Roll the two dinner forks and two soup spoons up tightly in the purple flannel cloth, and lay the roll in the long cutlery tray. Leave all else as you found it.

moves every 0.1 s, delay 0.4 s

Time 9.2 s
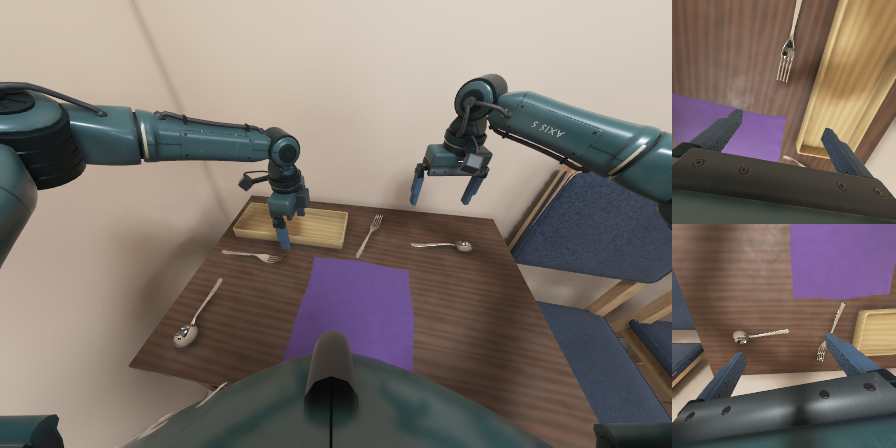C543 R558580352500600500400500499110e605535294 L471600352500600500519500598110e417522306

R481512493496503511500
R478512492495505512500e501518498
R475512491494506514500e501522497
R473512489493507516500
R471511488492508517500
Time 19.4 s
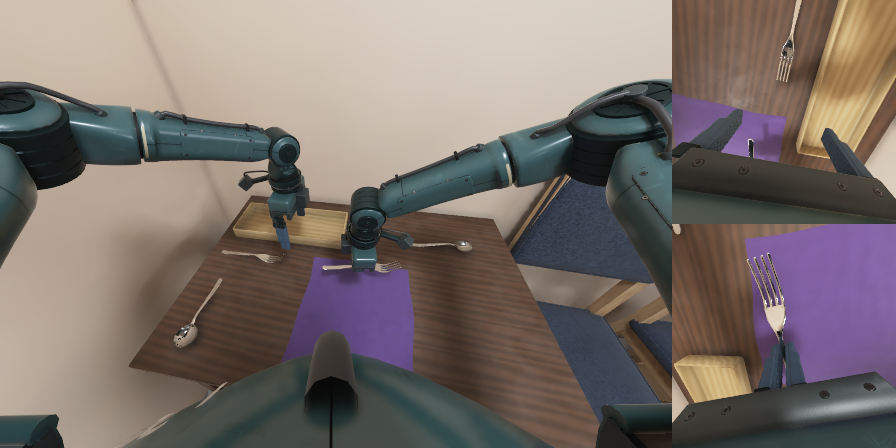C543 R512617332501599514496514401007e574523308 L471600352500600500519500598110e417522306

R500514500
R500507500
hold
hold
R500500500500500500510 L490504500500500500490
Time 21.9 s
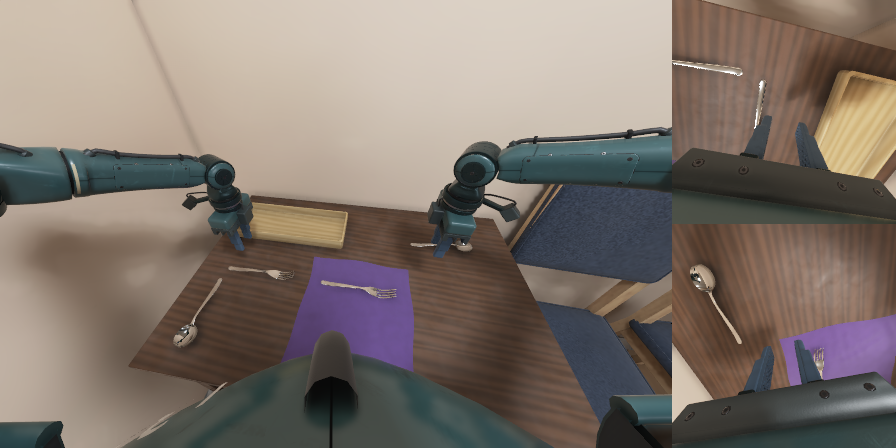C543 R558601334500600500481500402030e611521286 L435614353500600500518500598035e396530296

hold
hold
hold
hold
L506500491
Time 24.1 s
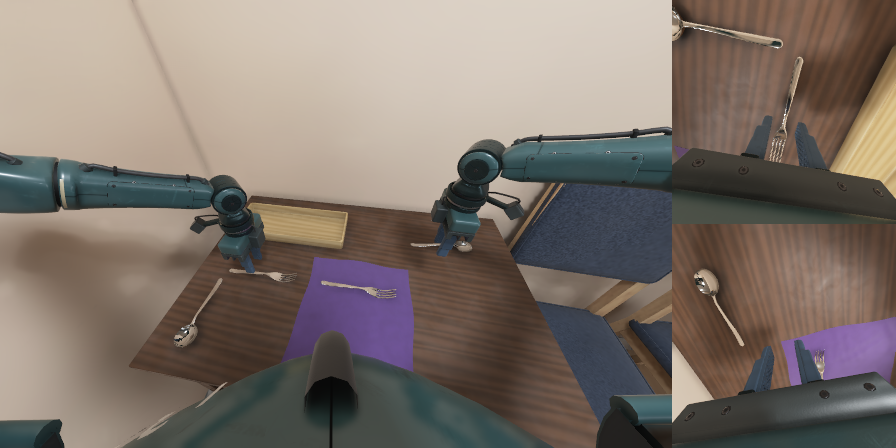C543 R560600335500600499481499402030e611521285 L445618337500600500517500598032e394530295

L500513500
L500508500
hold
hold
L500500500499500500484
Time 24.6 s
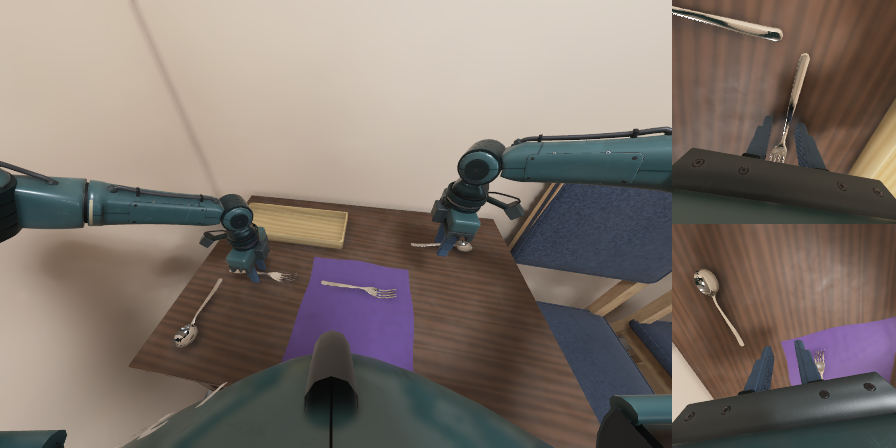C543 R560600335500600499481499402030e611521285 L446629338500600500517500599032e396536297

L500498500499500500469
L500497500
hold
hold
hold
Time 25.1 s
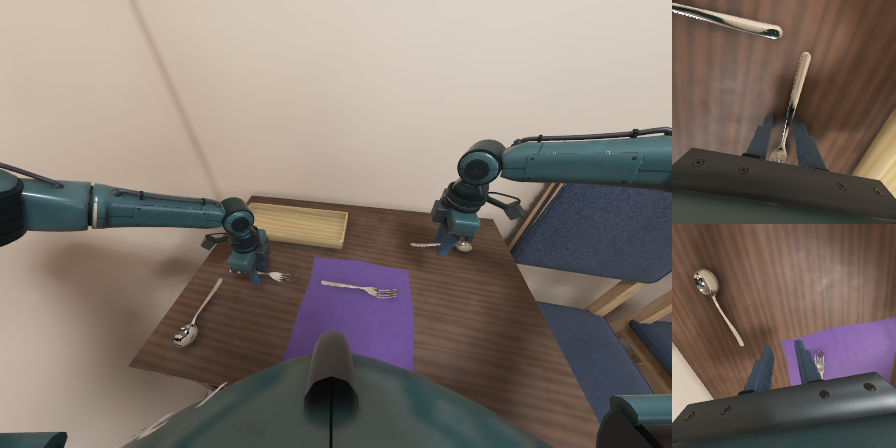C543 R560600335500600499481499402030e611521285 L446630338500600500517500599029e396537297

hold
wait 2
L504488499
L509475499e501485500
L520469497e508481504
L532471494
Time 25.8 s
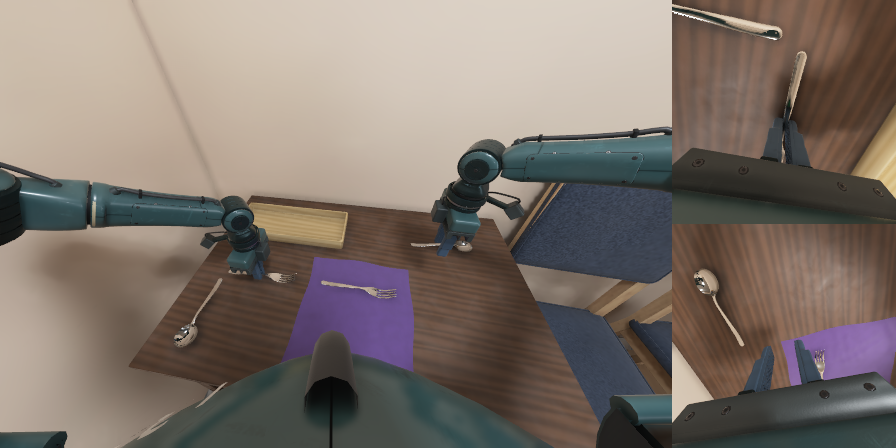C543 R560600335500600499481499402030e611521285 L446630338500600500517500599007e396537297

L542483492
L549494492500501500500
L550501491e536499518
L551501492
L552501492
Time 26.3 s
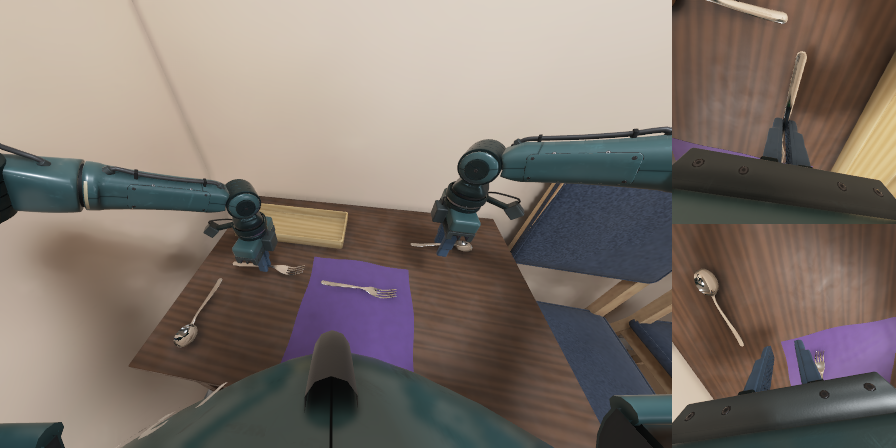C543 R560600335500600499481499402030e611521285 L454617336500600500517500599007e399530298

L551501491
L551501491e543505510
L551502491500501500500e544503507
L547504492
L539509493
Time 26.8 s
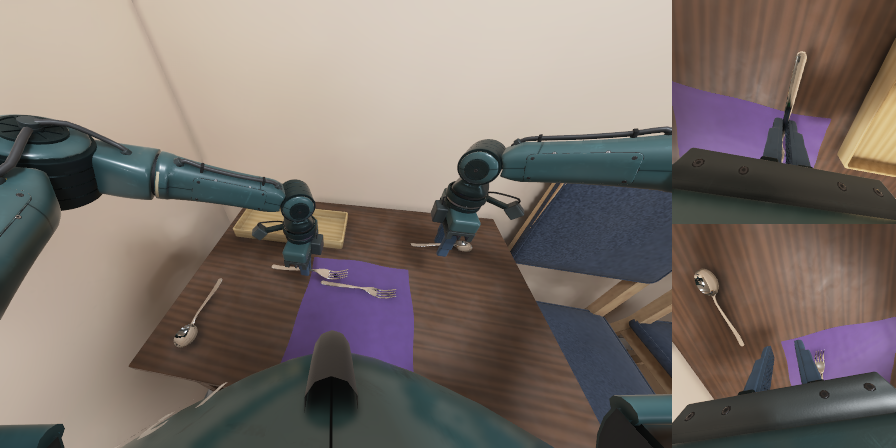C543 R560600335500600499481499402030e611521285 L482617332500600500517500598007e419530308

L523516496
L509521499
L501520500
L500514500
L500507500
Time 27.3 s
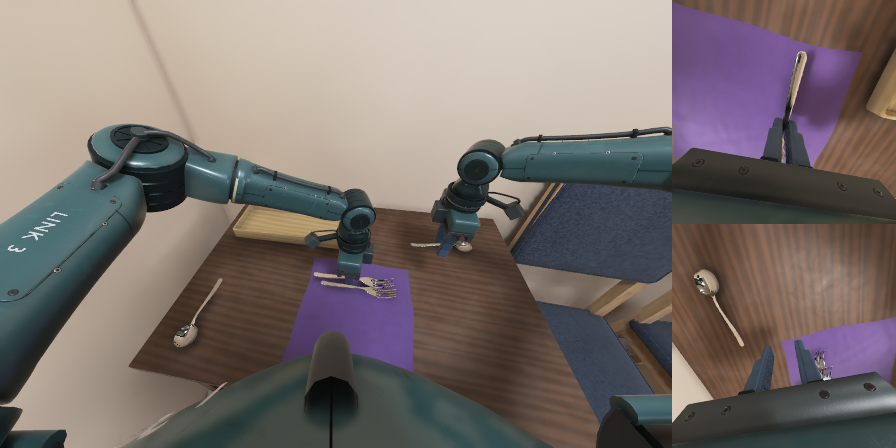C543 R560600335500600499481499402030e611521285 L508619327499600499518501598007e442535311

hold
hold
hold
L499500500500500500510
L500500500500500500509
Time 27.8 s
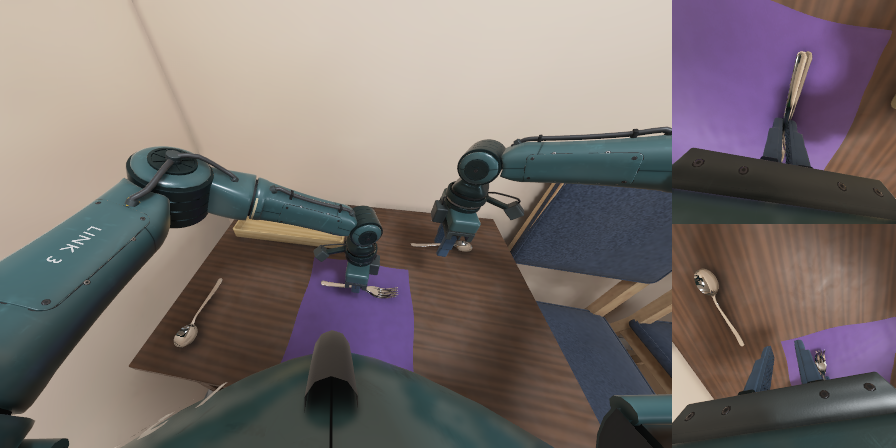C543 R560600335500600499481499402030e611521285 L511628327500600500518500598007e445541311

hold
L500500500
L500494500
L500483501e497487501
L496474500501499500500e493479500
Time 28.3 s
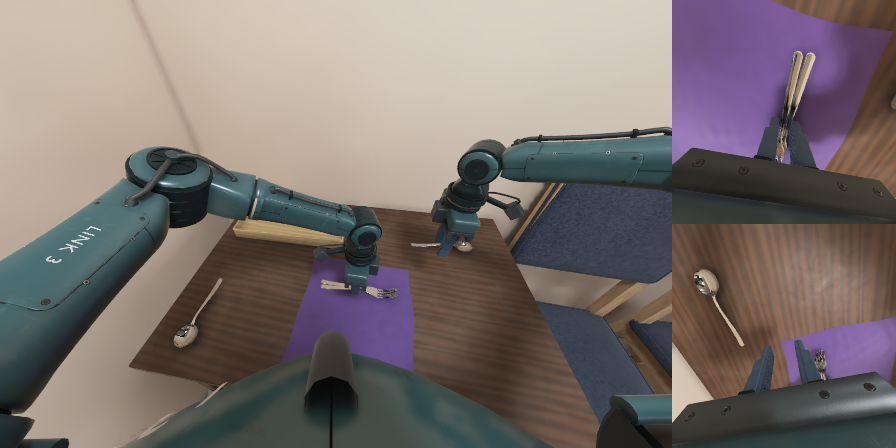C543 R560600335500600499481499402030e611521285 L511628326500600500518500598016e445541311

L488470498501497500500e486478500
L476476497500489501503e474479498
L461487495501479501500e465481496
L451496493502473502504
L447499493502472502500
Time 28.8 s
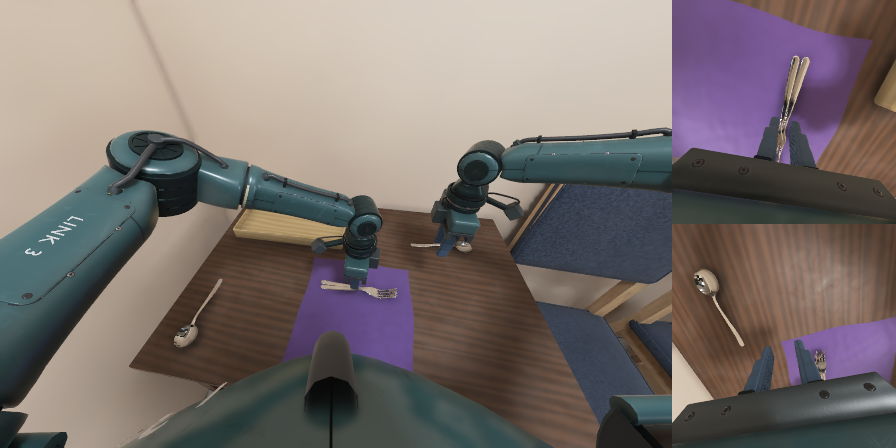C543 R560600335500600499481499402030e611521285 L509619326500600501517499599016e444535311

L447500493502473502503
L446500492502472502500e459490486
L446499492501472502500e460489483
L446499492501472502500
L446500493502472502505
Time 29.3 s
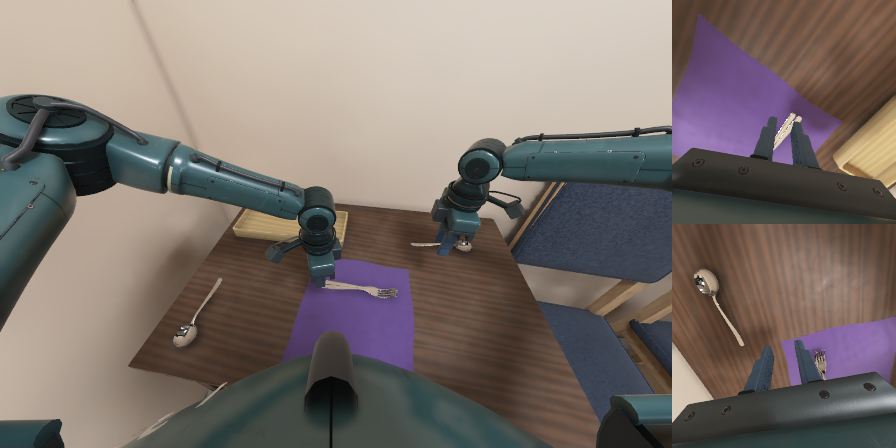C543 R560599335500600499481499402030e611521285 L485613323497600503475496597024e424526308

L447500492502473503500e456507473
L448499492502473503500e453516468
L447500492502473502500e455517463
L447500492502473502505e461512461
L448500492501474502500e465513459
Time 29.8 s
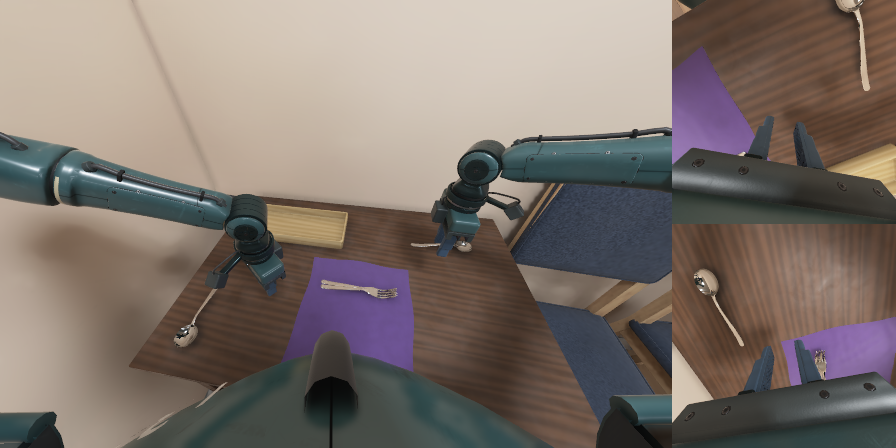C543 R560600335500600499481499402030e611522285 L456614319493600504429492570029e400522298

L455499493501477502500e474512464
L465499495501482502500
R500500500 L478499497501488501500
L490500499
hold
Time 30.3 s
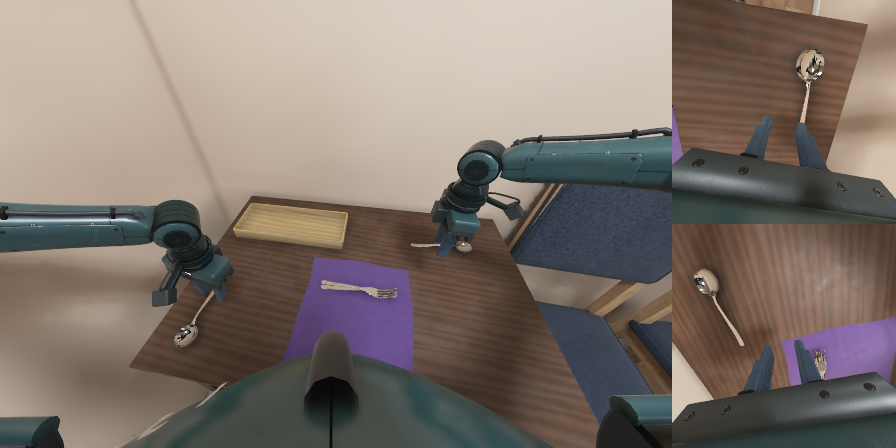C543 R560600335500600499481499402030e611522285 L427614314488599502404488525034e377530277

hold
hold
L501512502
L501524503500500500497
L500526502
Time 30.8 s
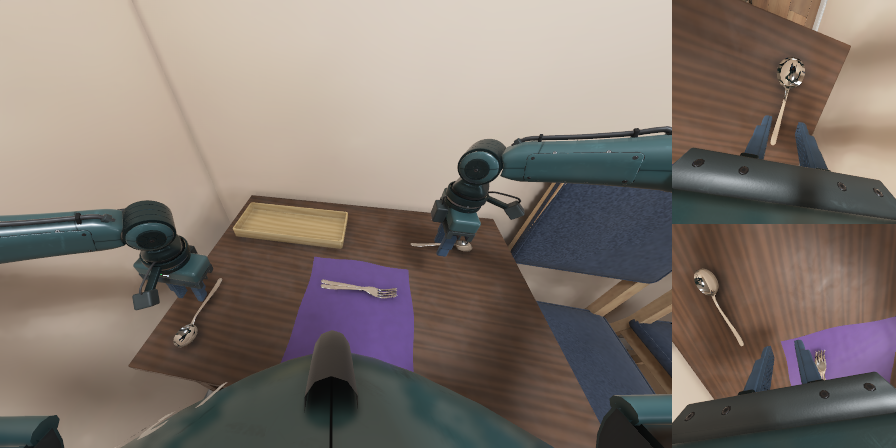C543 R560600335500600499481499402030e611521285 L419613313487599502402487511034e372532268

L500523501
L500520500e502512505
L499518500e502511503
L499511500e501507500
hold
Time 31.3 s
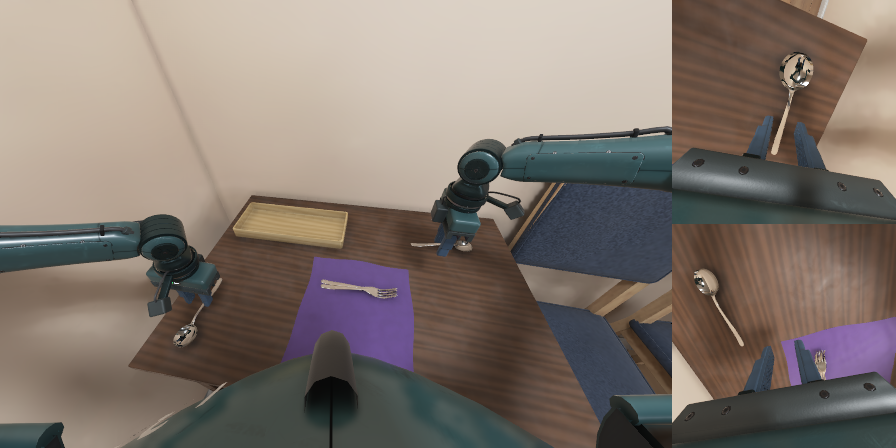C543 R560600335500600499481499402030e611521285 L419622314486599501402486511031e373535271

hold
hold
L500500500500499500469
hold
hold
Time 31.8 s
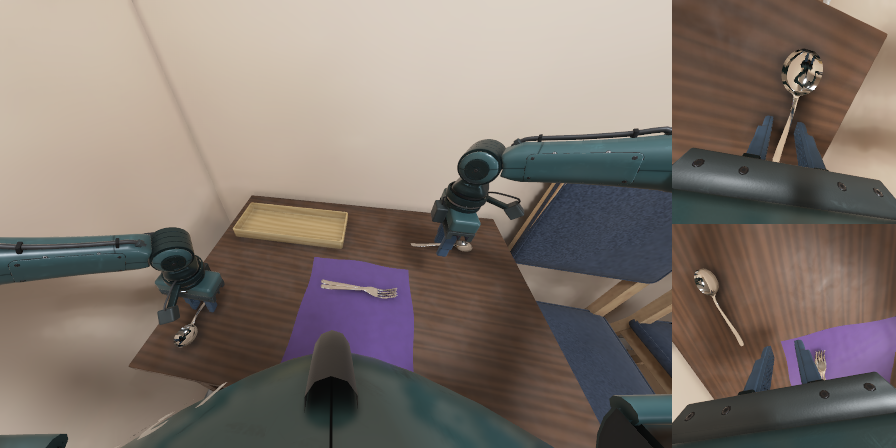C543 R560600335500600499481499402030e611521285 L418628314486599502402486511031e374539273

hold
hold
hold
hold
hold
L504489500
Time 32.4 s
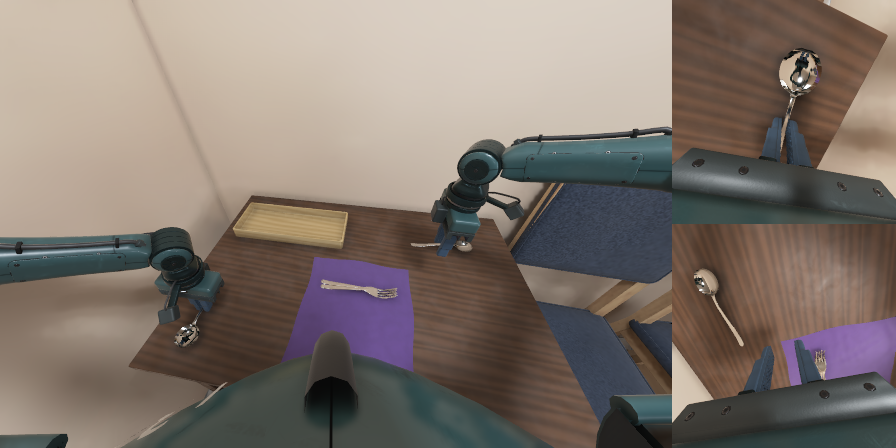C543 R560600335500600499481499402030e611521285 L418628314486599502401486510007e374539273

L509477500500501500500
L519470501500504500500
L528471502500509500500
L538482503500517500500e517490525
L546493503499524500500e524493533
L549499503500527500500e531497536
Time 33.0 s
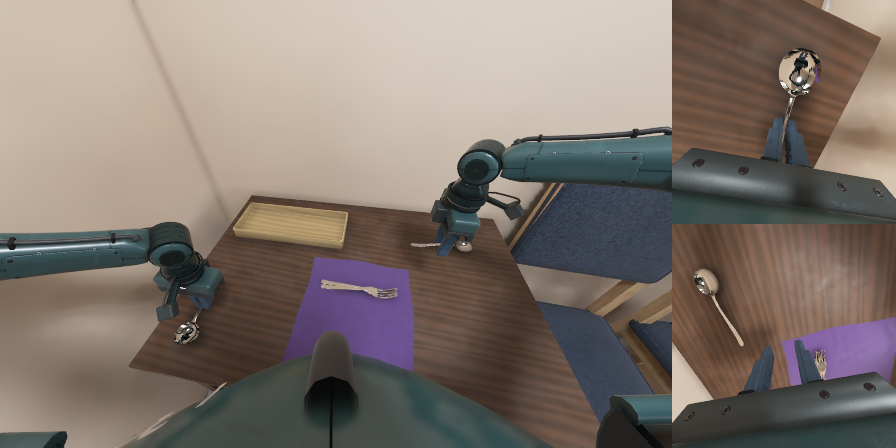C543 R560600335500600499481499402030e611521285 L420624314487599502402486511006e374538272

L549501503500527500500
L550501503500527500500
L550502503500526499500
L550501503500526499500e538500526
L550501503500527499500e541499524
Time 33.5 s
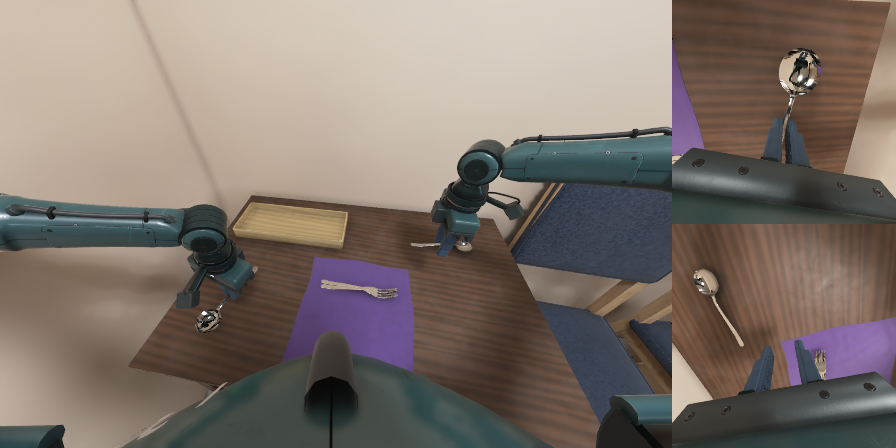C543 R560600335500600499481499402030e611521285 L442615316487599506412486544006e384533287

L550501503500527499500
L550501503500527500500
L550501503500527500500
L550501502500526499500
L550501502500526499500e541502509
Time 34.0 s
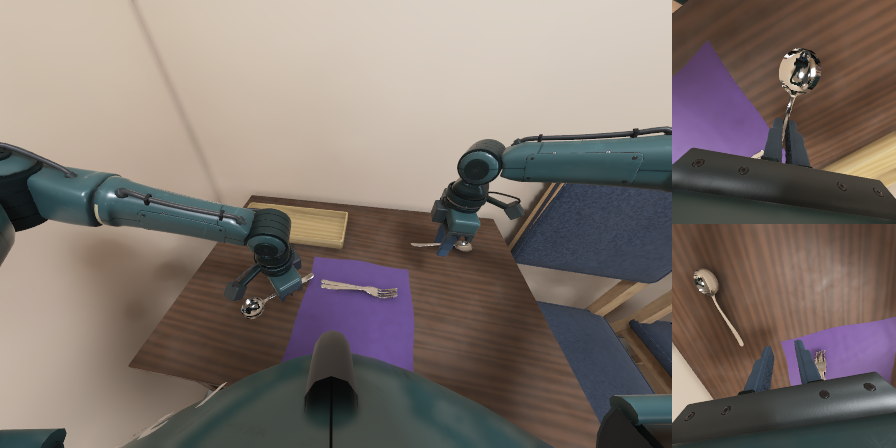C543 R560600335500600499481499402030e611521285 L470616317492599511445486583006e406534302

L549502502500526499500e541503507
L541507502500522499500e534507504
L530513501501517499500
L516518501501509500500
L505520501
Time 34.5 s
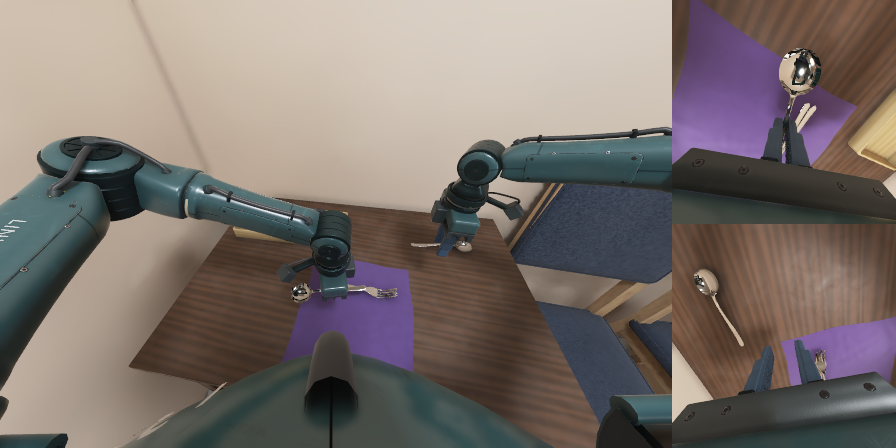C543 R560600335500600499481499402030e611521285 L498617319499599513493486599006e429536310

L500518500
L499513500
L500507500
hold
hold
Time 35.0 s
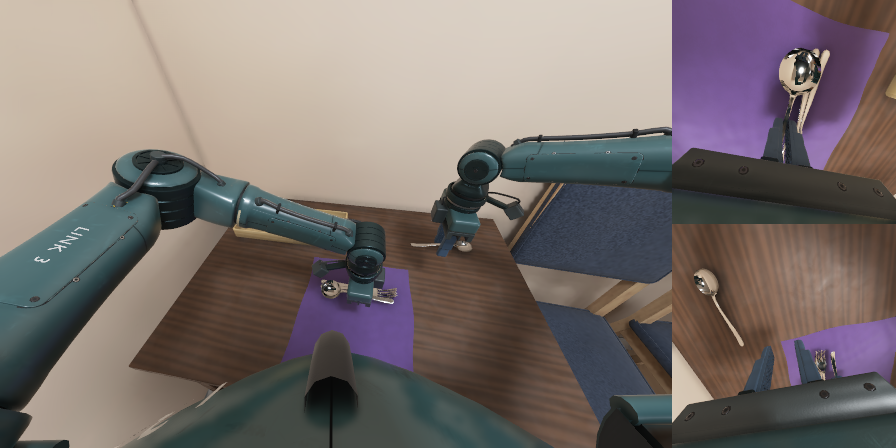C543 R559600335500600499481499402030e611521285 L512624320502599514519486597006e441542311

hold
hold
R502501503500507500500 L499500500500500500510
R503502505500516500500 L499498500500500500509
R504504507500523500500 L500488499
R505504509500528500500 L499478498
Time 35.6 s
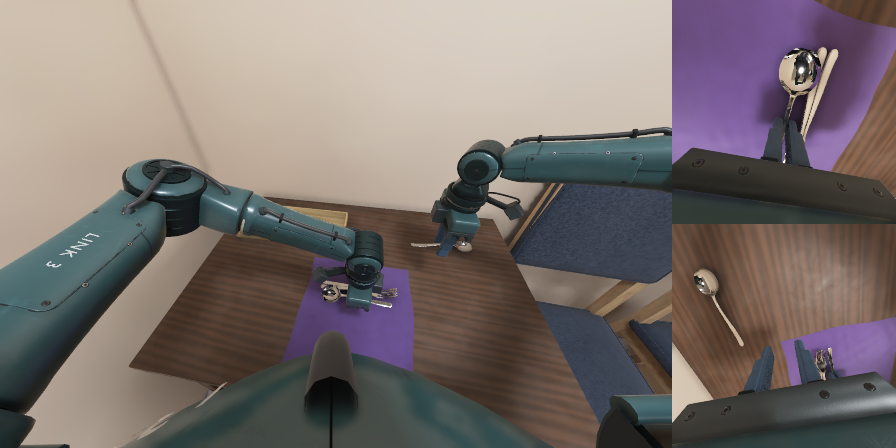C543 R560600335500600499481499402030e611521285 L512628319502599514518486597006e442544311

R506504509500530500500e496500504 L495470502
R506505509500530500500e496497503 L489467508499500500504
R505505510500531500500 L478471518497500500500
R505504510500531500500 L467480527496500501505e471487497
R505504510500530499500e499507503 L462485531496500501500e469489495
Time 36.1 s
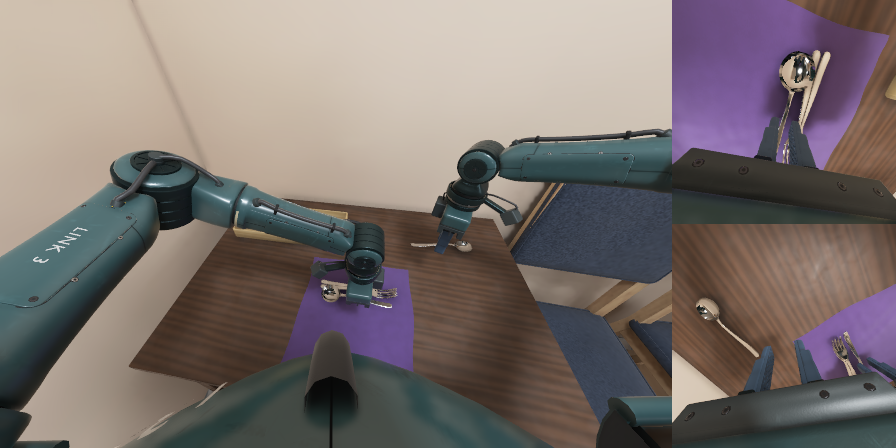C543 R562602338500600499445499416030e611522286 L511621319502599514518486597015e441542311

R506505509500530499500e501513502 L462487532496500501503e472493494
R507506509500531500500e500510502 L462487532496500501500
R506504510501531500500e498501502 L462486532496500501503
R505504510500530500500 L463487530496500501500
R506504510500530500500 L465488530497500500500
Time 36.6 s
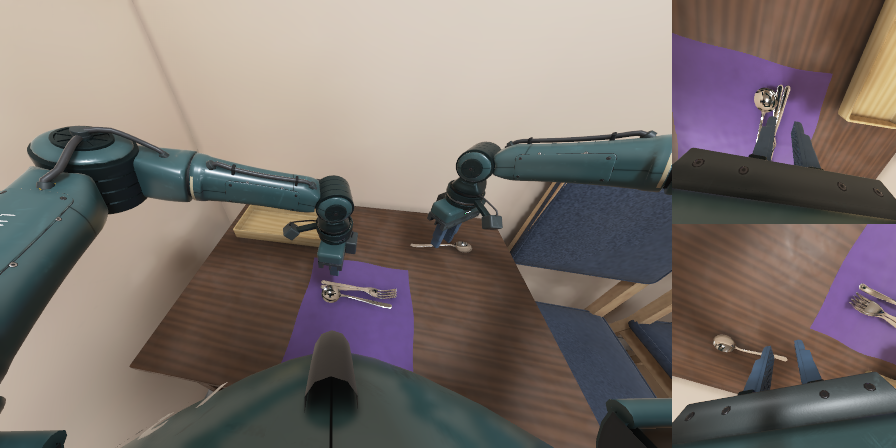C543 R565604344500600499408500461030e609523288 L496609331502600508518491598026e427533310

R506505509500530500500 L471490524498500500500
R506505509500530500500 L479493517498500501500
R506504510500531500500e495501505 L489496509
R506505510500531500503e495499504
R506505509500531500500e496500503 L500501500
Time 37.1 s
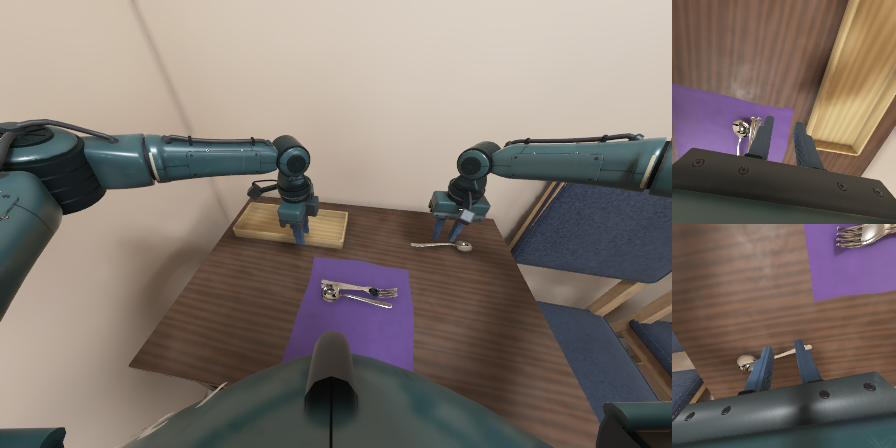C543 R568607349500600499402500519030e608526290 L475601348501600501518499598029e415532306

R506504509500530500500e495502505
R505504510500530500500
R505505510501530500500e498508503
R506505509501530500500e499510503
R507504509500531500500
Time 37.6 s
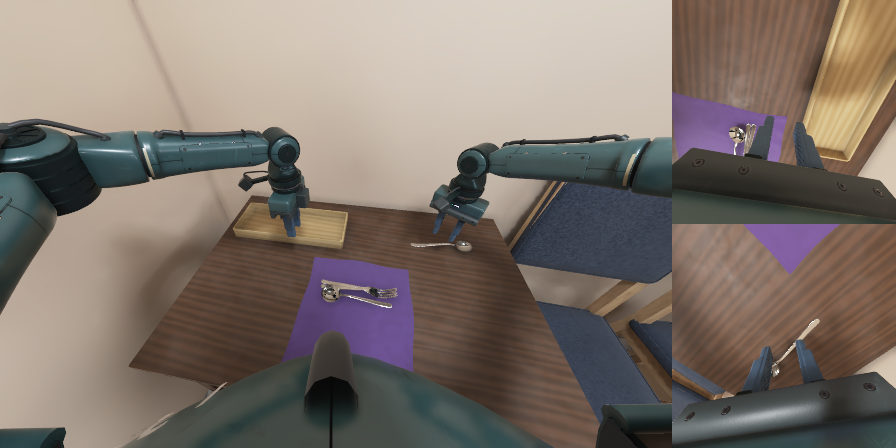C543 R572610354500600499429500570033e605527293 L471600352500600500518500598029e414532306

R505504510500530500500
R505504509500528500500
R504504507500523500500
R503503505500516500500
R502501503500509500500
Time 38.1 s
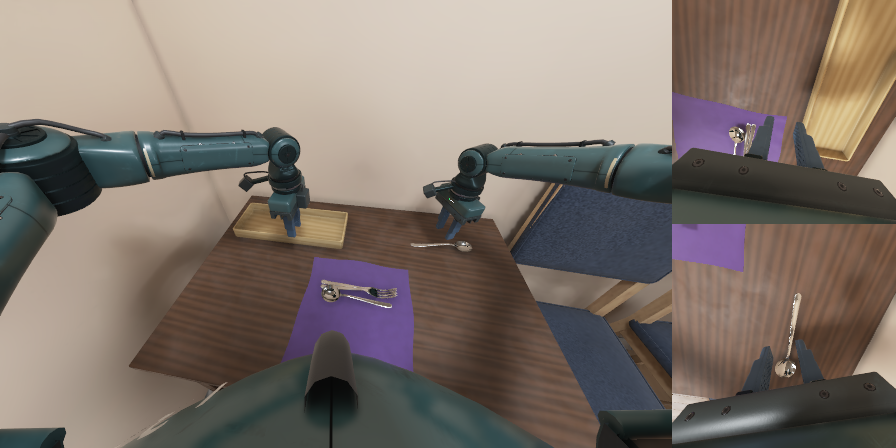C543 R575612359500600500480500598033e604530295 L471600352500600500518500598029e414532306

hold
R500500500
hold
R500502500
R502509499
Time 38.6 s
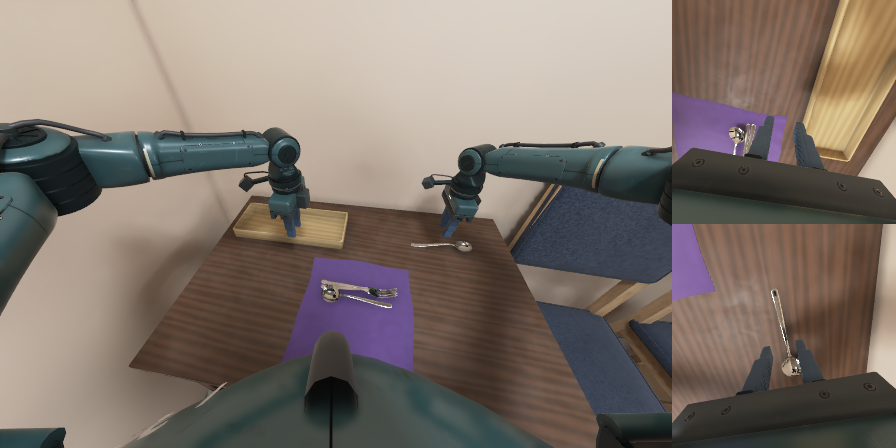C543 R577613362500600500512501599033e602532296 L471600352500600500518500598029e414532306

R505516498500501500500e499504501
R507520498500502500500
R505520499
R503519499
R502516500
R501515500
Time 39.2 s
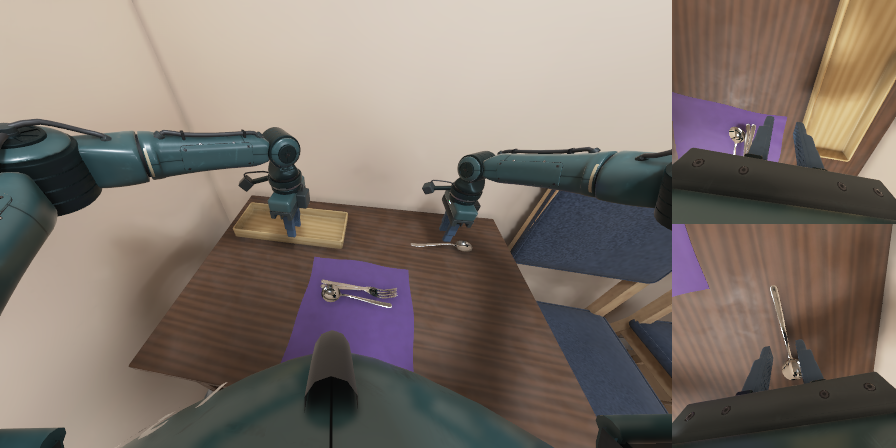C543 R578618362500600500513500599033e601533297 L471600352500600500518500598029e414532306

R500514500
R500508500
hold
hold
R500499500500500500467
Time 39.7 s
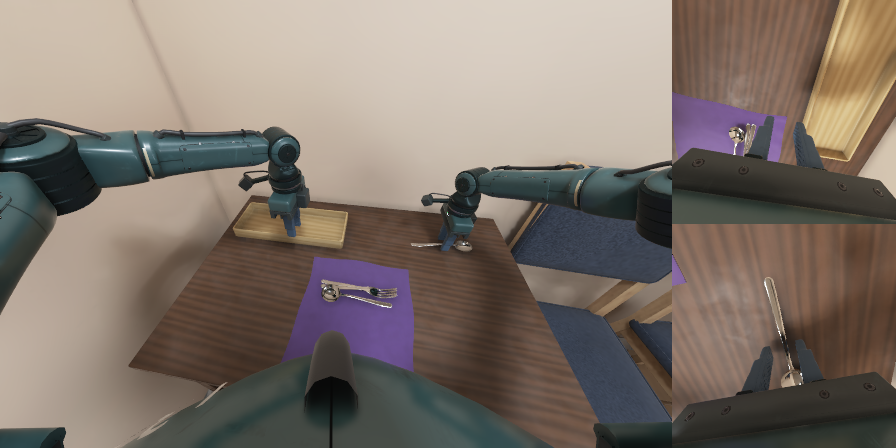C543 R579628361500600500513500599033e600538297 L471600352500600500518500598029e414532306

hold
hold
hold
hold
hold
hold
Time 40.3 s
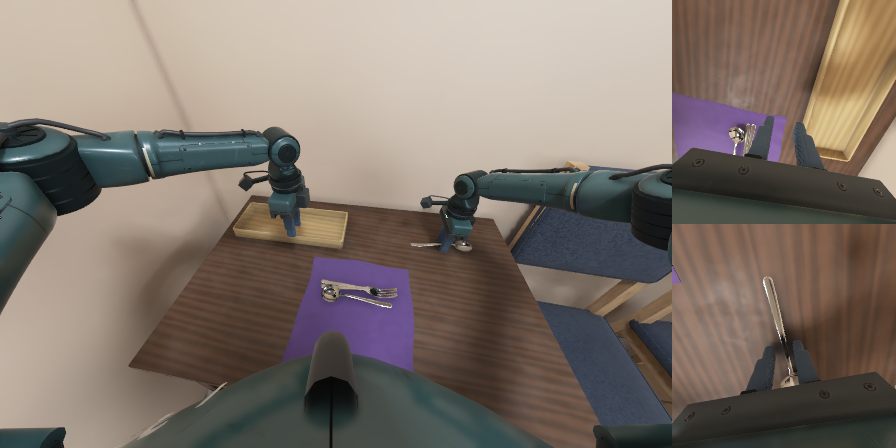C543 R579629361500600500513500599022e600539298 L471600352500600500518500598029e414532306

hold
R497488498
R493476496
R487471492500495500500
R483473489500488500500e505480495
R481481487500480500500
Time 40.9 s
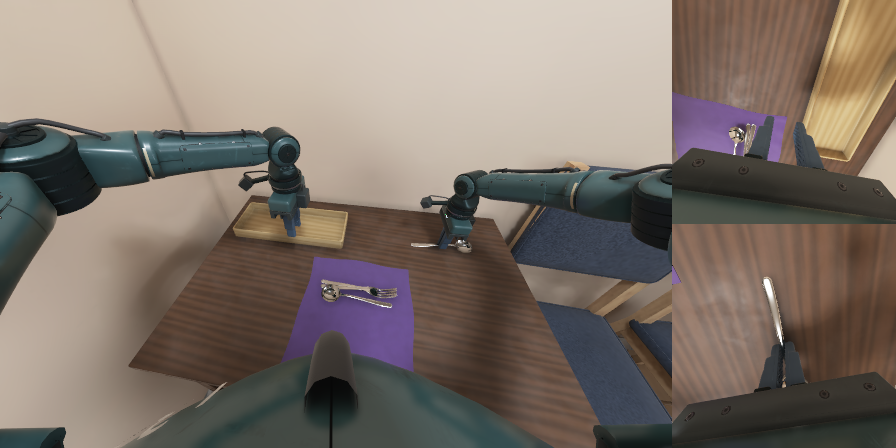C543 R579629361500600500513500599006e600539298 L471600352500600500518500598029e414532306

R480491487500473500500
R479498487500470500500
R479500487500470500500
R478501486500470500500e497497502
R478501485499470500500e495495503
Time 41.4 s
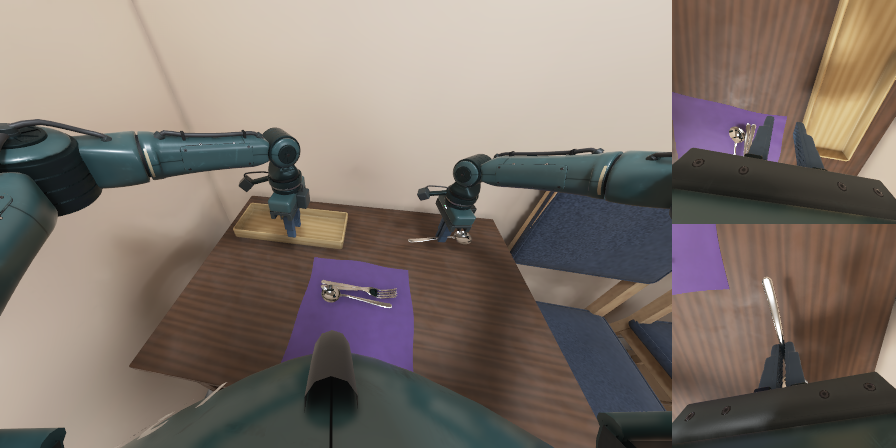C543 R572617357500600500496500600006e603531295 L471600352500600500518500598029e414532306

R478500486499470500500
R478500486500470500500
R477501486500470500500
R477501486500470500500
R478501486500470500500
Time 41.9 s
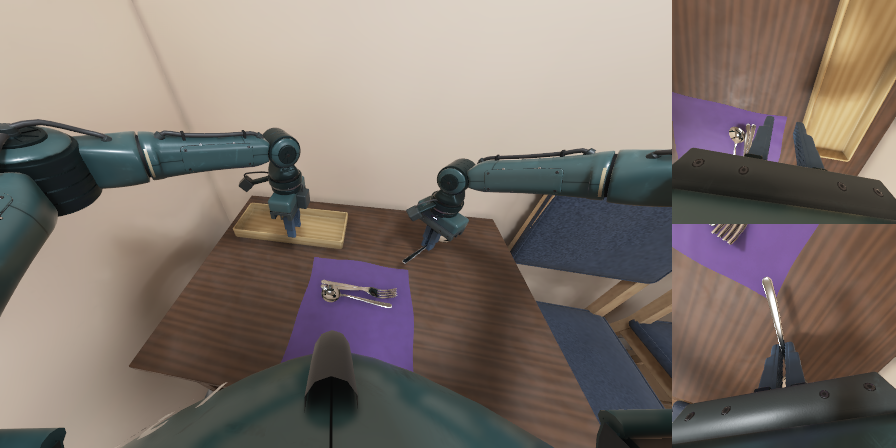C543 R561616350500600500446500584006e602530295 L471600352500600500518500598029e414532306

R478501485500470500500e492497505
R478500486500470500500e492497505
R478500486500469500500e492498505
R478501486500470500500e490498506
R478500486500470500500
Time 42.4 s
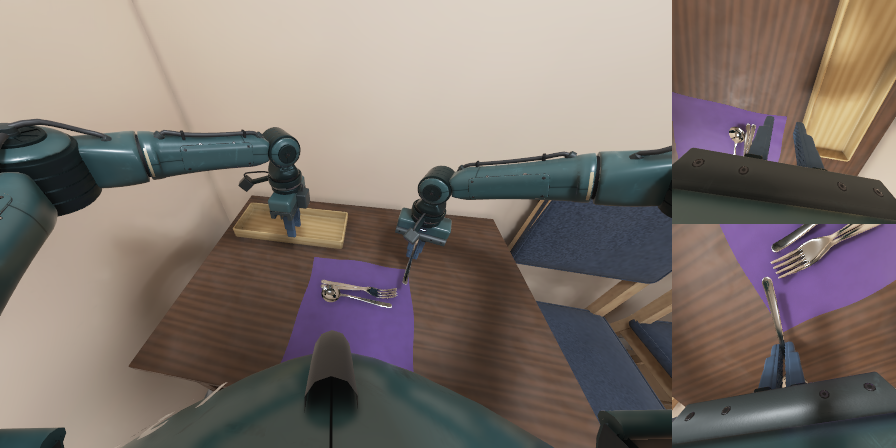C543 R549616342500600500409500540006e600530297 L471600352500600500518500598029e414532306

R478500486500470500500
R478501485500470500500
R478501486500470500500
R478500486500470500500e486499507
R478500486499470500500e485498507
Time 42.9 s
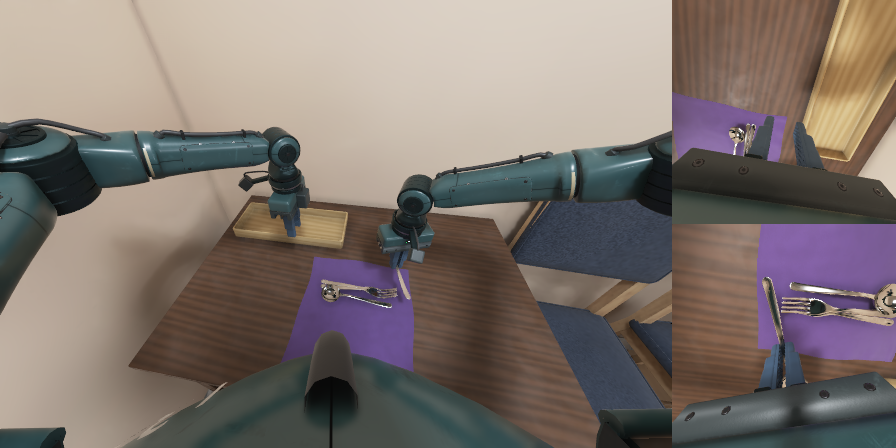C543 R535616334500600500403500477006e594529301 L471600352500600500518500598029e414532306

R479501486500470500500e484500507 L500500500
R478501486500470501500e486501506
R479501487500471501500e485502506
R482504488500473500500e484503506
R485507490500478500500
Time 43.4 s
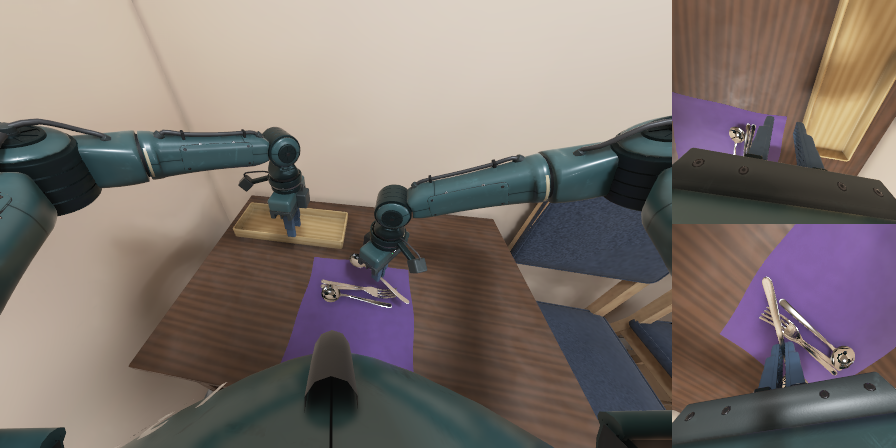C543 R523617326500600500432500427006e587529305 L471600352500600500518500598029e414532306

R491514494500488500500
R496520498500496500500
R498520499
R499514500
R500507500
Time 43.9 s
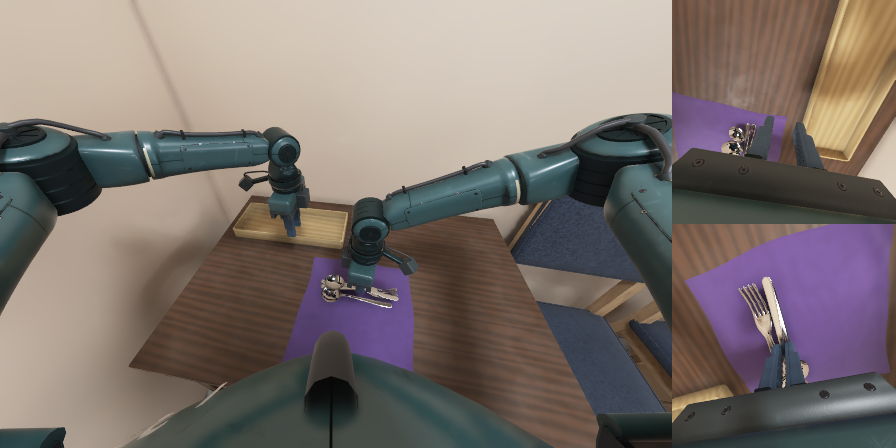C543 R512619319500600500478500403006e579530308 L471600352500600500518500598029e414532306

R501502500
hold
hold
hold
R500501500500500500510 L509507499
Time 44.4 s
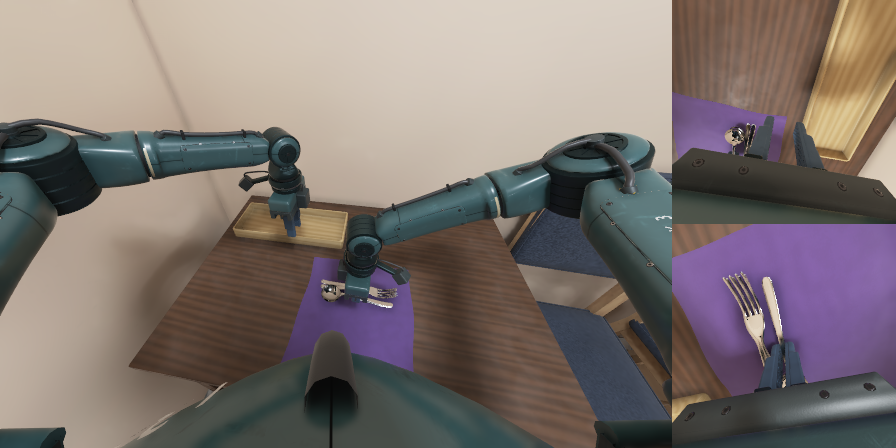C543 R511627318500600500481500402006e576536309 L471600352500600500518500598029e414532306

R500499500500500500509 L518515497
R500489500 L527522496e521509507
R501478501 L532526495e527510508
R508474507 L535528494
R516476514500500500508 L533526495
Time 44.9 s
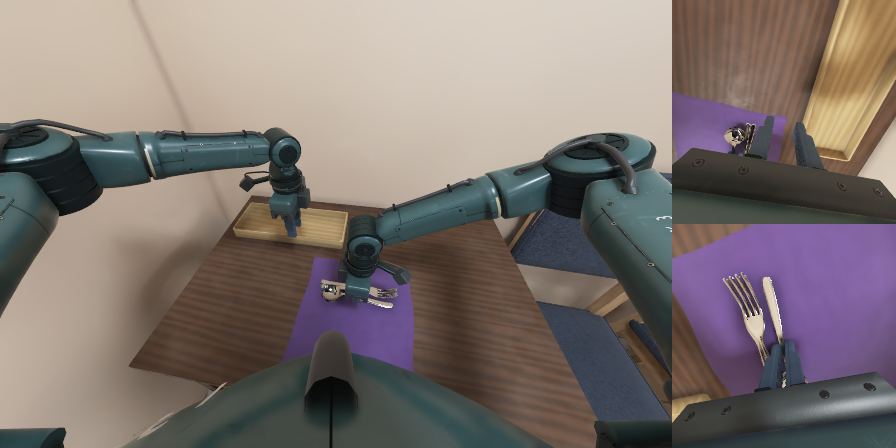C543 R511627318500600500481500402008e577536309 L473601351500600500518500598029e415532306

R527487524e522490491 L527522496
R535501531500500500512e522499491 L519515497
R537507533e522505491 L509507499
R536508531500500500503e518506492 L503502500
R530506526 L500500500
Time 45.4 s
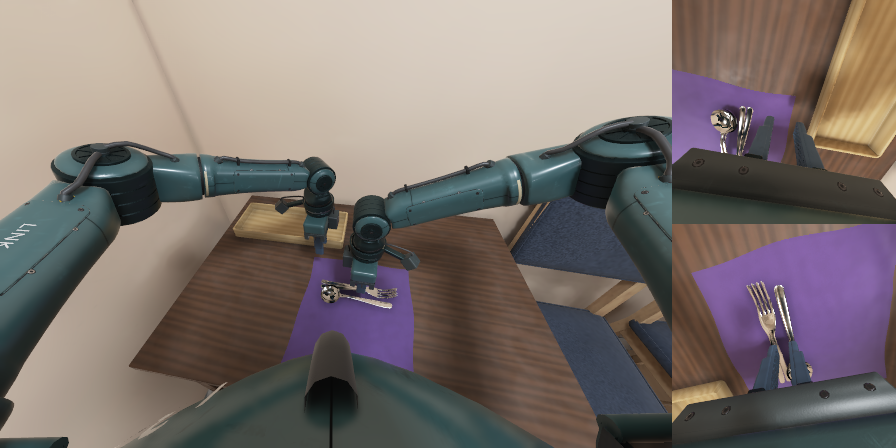C543 R515617321500600500481500402016e582530307 L490615349500600500518500598029e430540310

R522504519
R512502510
hold
hold
hold
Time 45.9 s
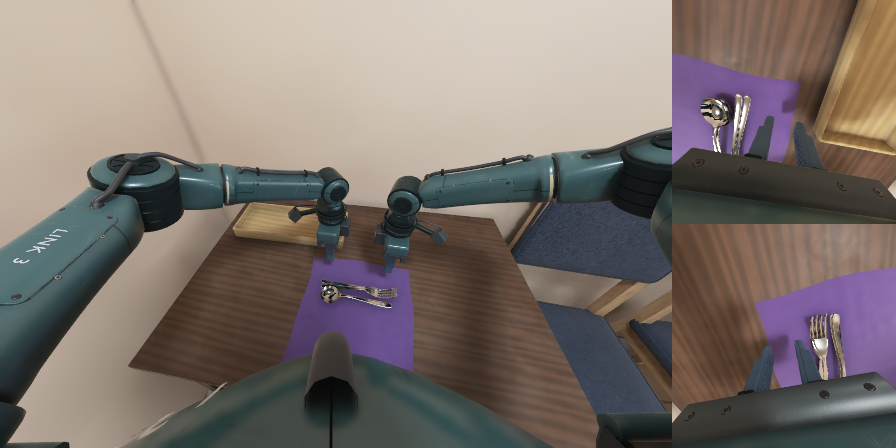C543 R533619338500600500481500402031e592531302 L495619348500600500518500598029e434542311

hold
R500511502 L500511503
R499521504 L500521505
R500522504 L500522504
R500518503 L500518503
R500515501 L500515501
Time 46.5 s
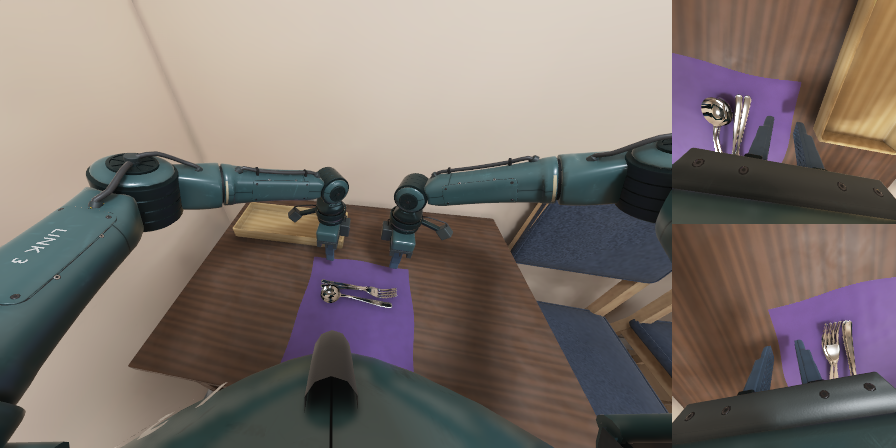C543 R537619340500600500481500402031e593532302 L495619348500600500518500598029e434542311

R500512500 L500512500
L500507500
R500502500
hold
hold
